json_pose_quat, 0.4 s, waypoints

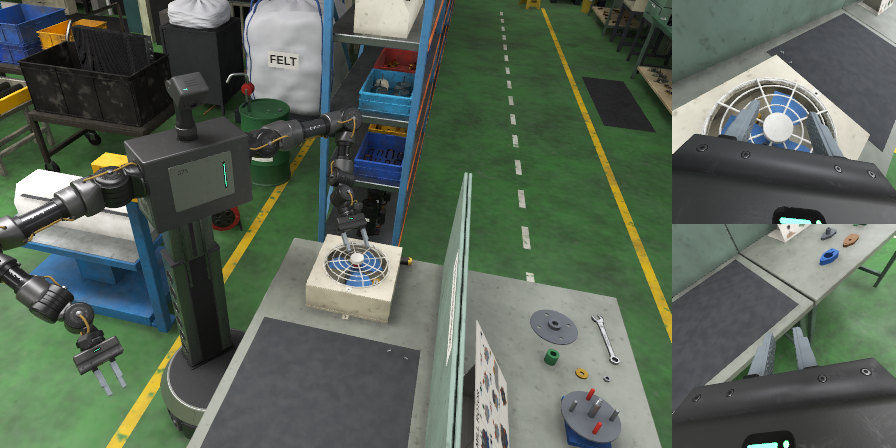R 535 -469 238, 82 7 -57, 9 -100 0, 26. L 408 456 195, 79 -22 -58, -26 -96 0, 66. Base. Camera 1466 -517 1363, -62 51 -60, 61 79 4
{"right": {"position": [0.535, -0.469, 0.238], "rotation": [0.019, -0.886, -0.038, -0.463], "gripper": 0.026}, "left": {"position": [0.408, 0.456, 0.195], "rotation": [0.062, 0.880, -0.117, 0.456], "gripper": 0.066}, "base": [0.000, 0.000, 0.000]}

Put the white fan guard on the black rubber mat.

{"right": {"position": [0.536, -0.469, 0.238]}, "left": {"position": [0.408, 0.456, 0.152]}}
